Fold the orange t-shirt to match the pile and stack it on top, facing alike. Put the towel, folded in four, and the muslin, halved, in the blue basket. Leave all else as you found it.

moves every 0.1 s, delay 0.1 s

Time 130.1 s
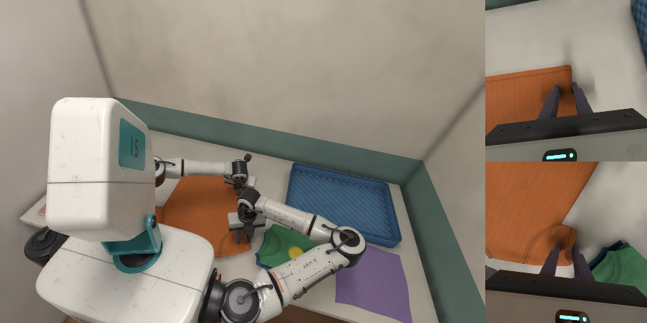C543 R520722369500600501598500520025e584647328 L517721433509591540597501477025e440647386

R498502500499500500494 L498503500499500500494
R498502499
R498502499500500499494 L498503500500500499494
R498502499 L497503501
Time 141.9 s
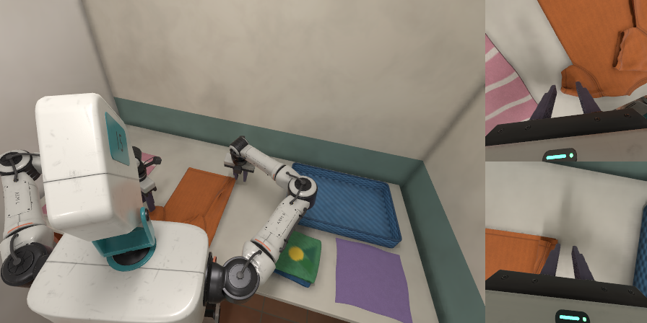C543 R516712443507596528597500476030e560642368 L421710396500600500581500442050e350636372

hold
hold
R500503501
R499506502
R499509503 L500501500
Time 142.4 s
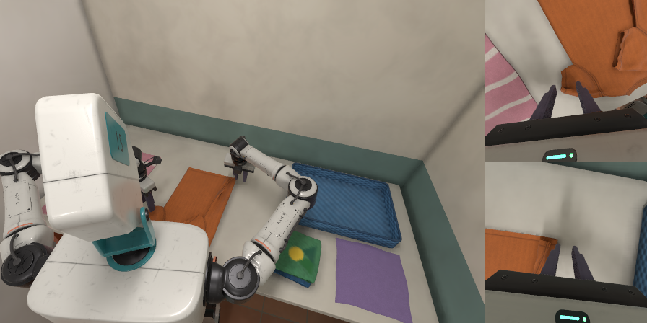C543 R516713444507596528597500476030e559642368 L421710396500600500581500442050e350636372

R499510504
R498509503 L500501500
R498506503 L500501500500501500500
R497503503
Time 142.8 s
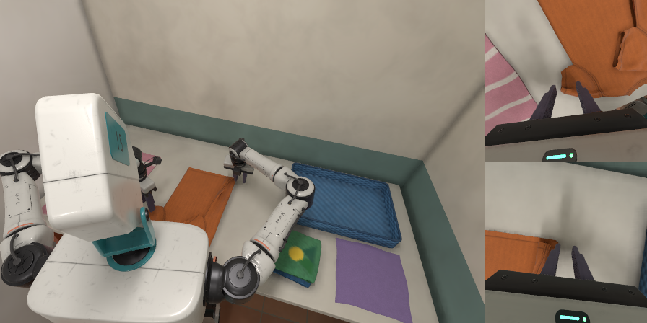C543 R515717445507596528597500476030e558644369 L421710396500600500581500442050e350636372

R495502502 L501501500
R492501502
R490500503 L500501500
R488499503 L500501500
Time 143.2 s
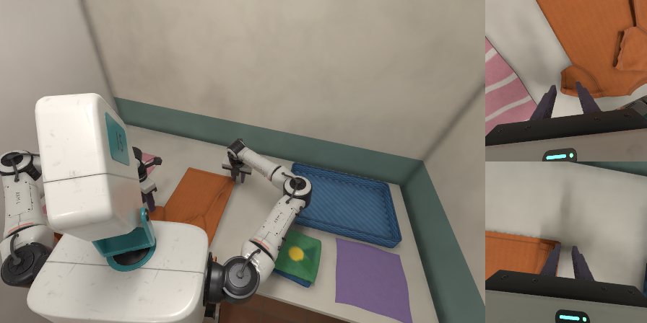C543 R512718446507596528597500476030e555644371 L421711396500600500581500441050e351636372

R486500504 L500502500
R484500504e488496507 L500502500500501500500
R483500505
R482499505 L501501500
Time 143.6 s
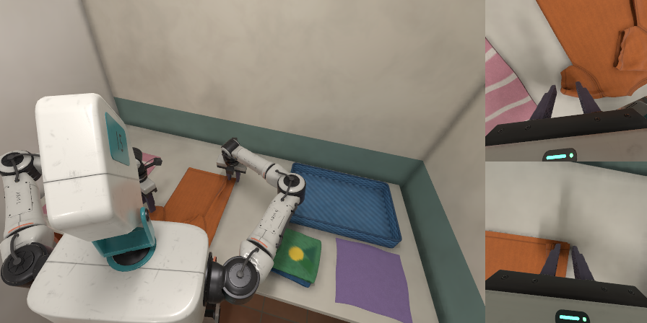C543 R506718448507596528597500476030e550643374 L421711396500600500580500441050e351637372

R481501504
R481501505 L500501501
R480500506 L500501500
R480500506 L500502500
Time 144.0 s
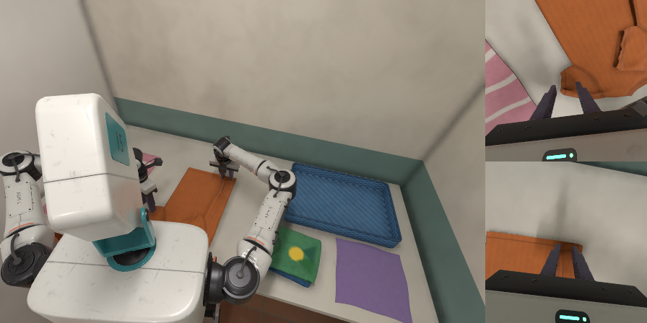C543 R497718449507596528597500476030e543644377 L421712396500600500580500440050e351637373

R480499505500500500504 L501502500500501500500
R478497505
R477494506501499500507 L500501500
R475491506 L500501500
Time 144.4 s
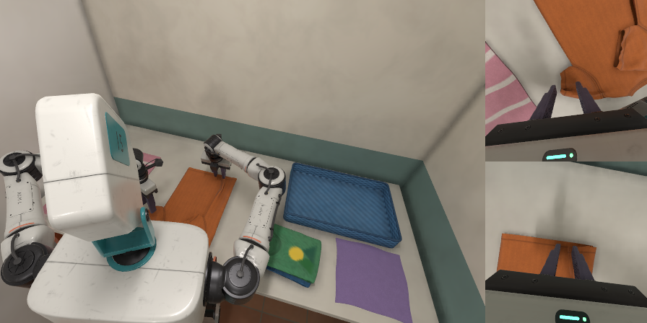C543 R488717452507596528597500476030e535644380 L422712396500600500580500440050e351637373

R473489506500500500509 L500502500
R472490505
R473493505500500500503 L500501500500501499500
R473497505 L501501500
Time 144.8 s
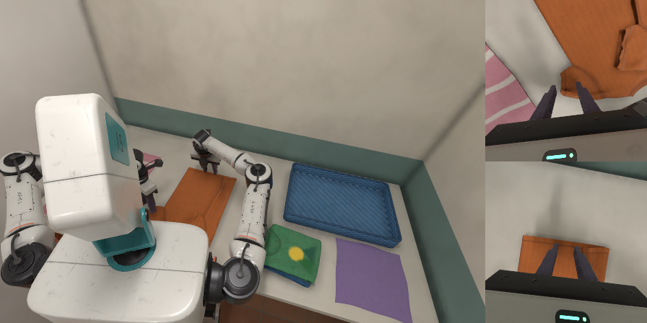C543 R476713454507596528597499476043e523643382 L422713396500600500580500440050e351638373

R472500505
R471502505
R471502504501500500505 L500501500
R472503504
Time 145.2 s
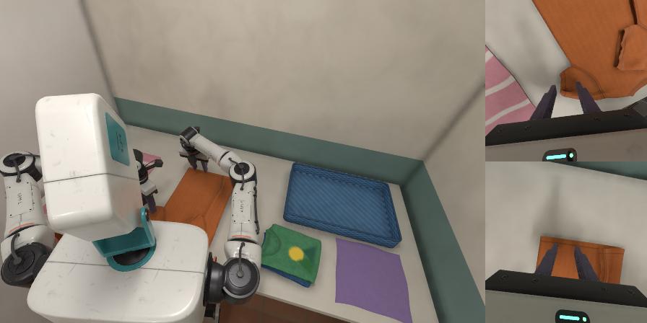C543 R463713455507596528597500476048e509644383 L422713396500600500579500439050e351638373

R475503504 L500501500
R480502503
R485501503
R492501502
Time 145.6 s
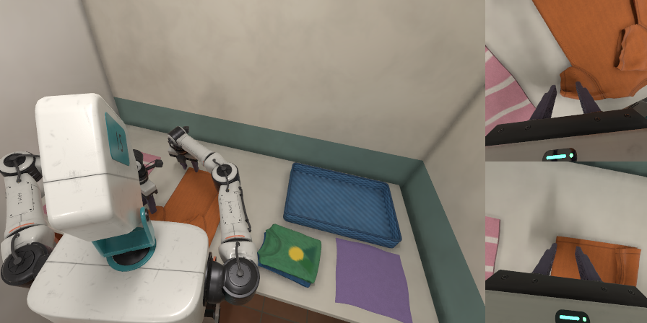C543 R453714456507596528597500476047e498646382 L422714396500600500579500439050e351638373

R498501501500500500503
R501500500
hold
hold
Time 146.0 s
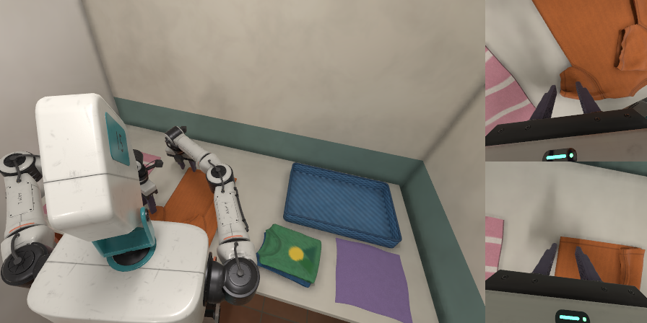C543 R452714457507596528597500476047e497647381 L422714396500600500579500439050e351638373

hold
hold
hold
R500503500 L500503500
R499506500 L500507500
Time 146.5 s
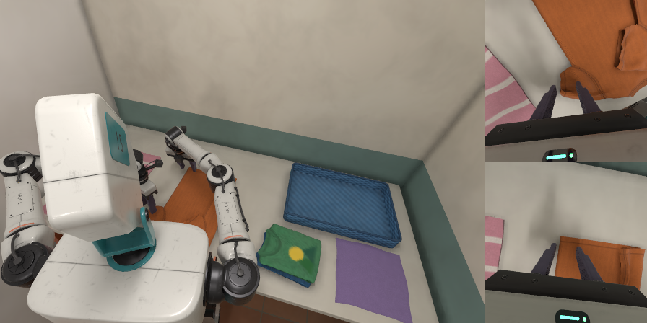C543 R452714457507596528597500476050e497647381 L422714396500600500579500439050e351638373

R499509501 L500511500e501501501
R499510501 L500512500
R499510500 L501511500
R499510500 L500512500
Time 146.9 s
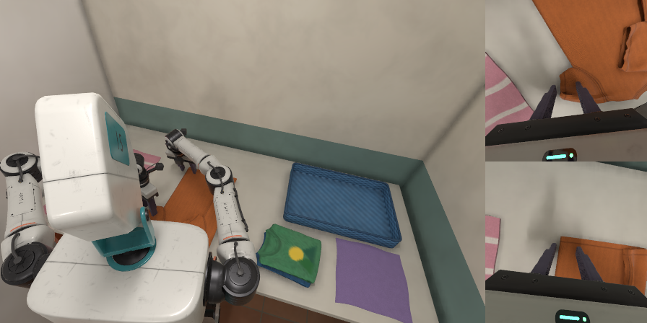C543 R452719457507596528597499476050e496649381 L422719396500600500579500439050e351639373

R499509500 L500510500
R499506500 L500507500
R500503500
R500502500500500501493 L500503500500500501494
